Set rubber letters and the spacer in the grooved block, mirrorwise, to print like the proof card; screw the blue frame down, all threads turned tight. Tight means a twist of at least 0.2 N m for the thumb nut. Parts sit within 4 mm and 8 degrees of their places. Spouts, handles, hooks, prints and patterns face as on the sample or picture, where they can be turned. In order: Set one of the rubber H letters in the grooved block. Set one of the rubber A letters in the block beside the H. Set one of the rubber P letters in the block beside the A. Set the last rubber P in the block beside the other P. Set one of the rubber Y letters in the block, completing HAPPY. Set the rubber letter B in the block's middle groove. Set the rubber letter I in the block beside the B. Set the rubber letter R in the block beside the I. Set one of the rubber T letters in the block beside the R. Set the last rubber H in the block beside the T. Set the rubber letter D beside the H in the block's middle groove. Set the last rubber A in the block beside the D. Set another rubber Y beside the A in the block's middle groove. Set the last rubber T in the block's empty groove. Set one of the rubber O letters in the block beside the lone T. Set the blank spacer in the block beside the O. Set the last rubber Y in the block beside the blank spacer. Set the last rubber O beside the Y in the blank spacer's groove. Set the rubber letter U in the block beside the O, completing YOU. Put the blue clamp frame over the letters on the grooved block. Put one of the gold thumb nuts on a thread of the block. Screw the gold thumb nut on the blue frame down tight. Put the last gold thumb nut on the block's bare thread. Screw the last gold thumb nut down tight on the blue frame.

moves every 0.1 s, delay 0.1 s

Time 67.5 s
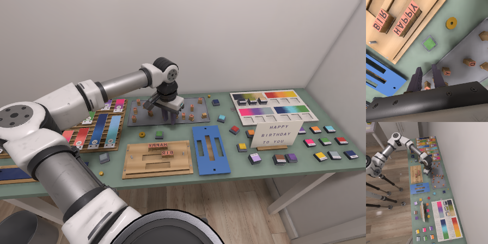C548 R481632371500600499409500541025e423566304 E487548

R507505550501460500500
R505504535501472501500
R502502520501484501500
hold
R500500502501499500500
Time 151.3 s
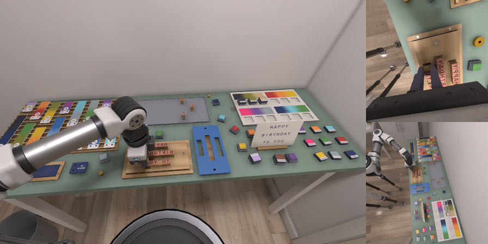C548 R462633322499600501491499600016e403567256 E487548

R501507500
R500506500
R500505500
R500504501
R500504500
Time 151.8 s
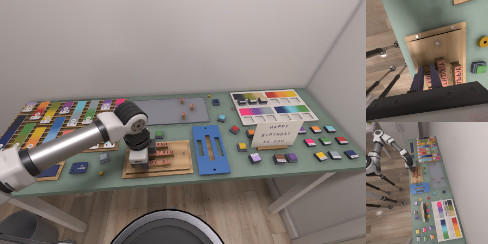C548 R463637322499600501491499600016e403569256 E487548

hold
hold
R500500500500500500510
R500500500500500500509
hold
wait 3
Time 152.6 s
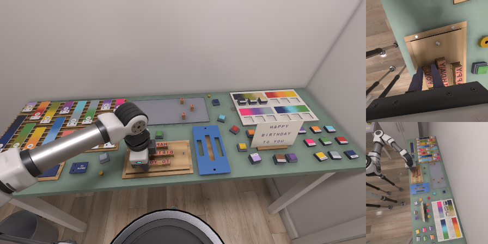C548 R463638323499600501491499600025e402569257 E487548

R500499500
R500494500
R500487500
R501485501
R504487501500499500540
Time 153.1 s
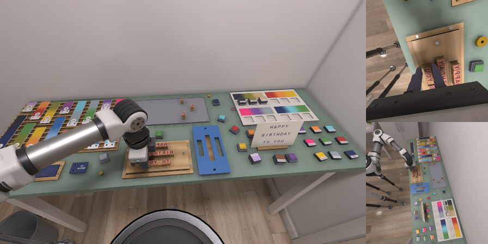C548 R463634323499600501491499600025e403568256 E487548

R510491504500494500540
R519495506501486500540
R534496512502474501540
R548496517503463501540
R555497520504456502540
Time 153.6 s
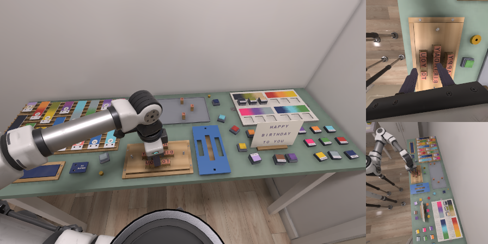C548 R474630327498600503463497593056e405563266 E487548

R557498520504454503540
R558500519503453503532
R558501519502453503500
R556502518502454503500e554492559
R552503516502458503500e555498550
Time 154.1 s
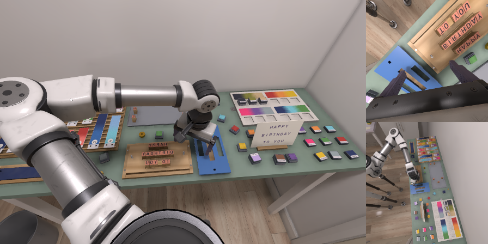C548 R505629338489599503406489533110e426554304 E487548

R540504512501469503500
R525503508501480502500
R511502504501490500500
R503501501
R500500500500500500500
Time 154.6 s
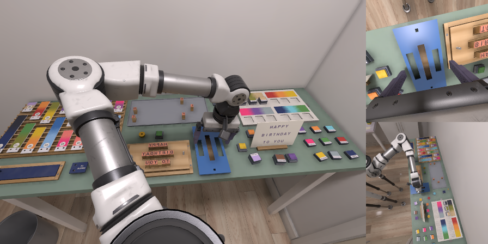C548 R521631342485599499402485491110e445553320 E487548

hold
R500501500
R501508501
R502515502
R502519502
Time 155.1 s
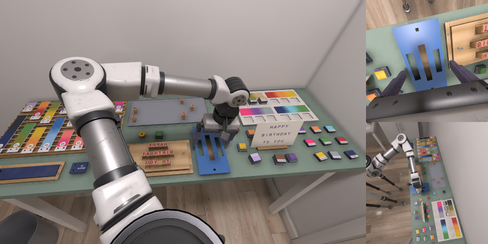C548 R521633343485599499402485491110e446554321 E487548

R500519500
R500515500
R500510500
R499505500
R497502499
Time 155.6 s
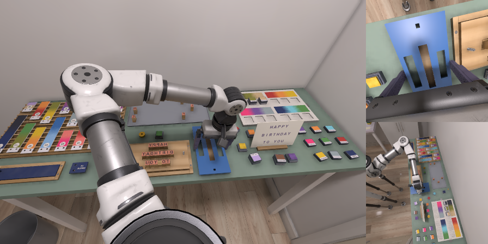C548 R521641343485599499402485491110e447558323 E487548

R496500499
R497500500
R498500500500500498500
R499501500500500497500
R499501500500500497500
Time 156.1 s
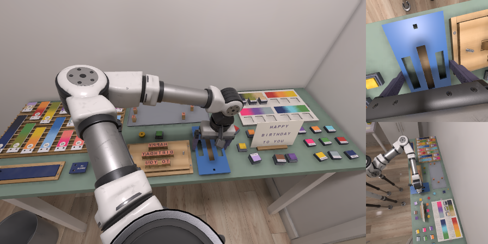C548 R520642343486599499401486491110e445558322 E487548

R500502500500500496500
R500502500501500494500
R500502500501500493500
R501502500500500494500
R501502500500500495500
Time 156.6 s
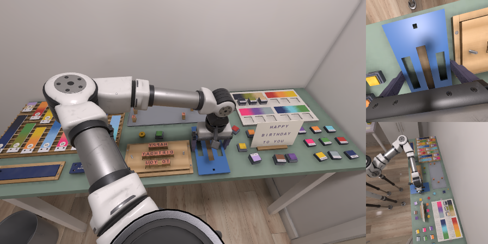C548 R520642343496600500400496491110e440561319 E487548

R501501500500500496500
R500500500
R500498500
R500497500
R500496500
